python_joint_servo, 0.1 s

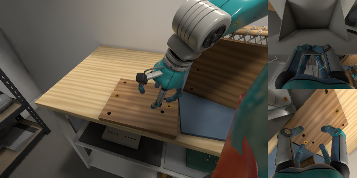R joints 19 71 -59 138 -148 72 -47, 281 -306 96, 28 2 -96, 50 -86 12, 66, tips 0 -40 123, 39 0 123, 0 39 123, -40 0 123. L joints 56 97 -50 118 -76 89 29, 354 425 339, -4 -3 -100, 99 -13 -4, 2, tips 0 9 121, 8 0 122, 0 -7 122, -7 0 122. Torso joints 569. Base. Head -46 42. Camera 134 -60 370, 52 -53 -67, -72 -70 0
right.servo_j([0.327, 1.246, -1.037, 2.407, -2.582, 1.253, -0.821])
right.gripper.move(0.066)
right.move_thumb(0.000, -0.040, 0.123)
right.move_index(0.039, 0.000, 0.123)
right.move_middle(0.000, 0.039, 0.123)
right.move_ring(-0.040, 0.000, 0.123)
left.servo_j([0.975, 1.691, -0.875, 2.053, -1.327, 1.549, 0.506])
left.gripper.move(0.002)
left.move_thumb(0.000, 0.009, 0.121)
left.move_index(0.008, 0.000, 0.122)
left.move_middle(0.000, -0.007, 0.122)
left.move_ring(-0.007, 0.000, 0.122)
torso.move(0.569)
base.move(0.000, 0.000, 0.000)
head.move(-0.801, 0.733)

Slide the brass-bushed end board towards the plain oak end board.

right.servo_j([0.326, 1.247, -1.037, 2.408, -2.583, 1.253, -0.820])
right.gripper.move(0.065)
right.move_thumb(0.000, -0.039, 0.124)
right.move_index(0.040, 0.000, 0.123)
right.move_middle(0.000, 0.040, 0.123)
right.move_ring(-0.041, 0.000, 0.124)
left.servo_j([0.926, 1.794, -0.876, 2.065, -1.290, 1.493, 0.515])
left.gripper.move(0.000)
left.move_thumb(0.000, -0.005, 0.112)
left.move_index(-0.019, -0.009, 0.101)
left.move_middle(-0.001, 0.021, 0.099)
left.move_ring(0.019, -0.008, 0.101)
head.move(-0.800, 0.733)
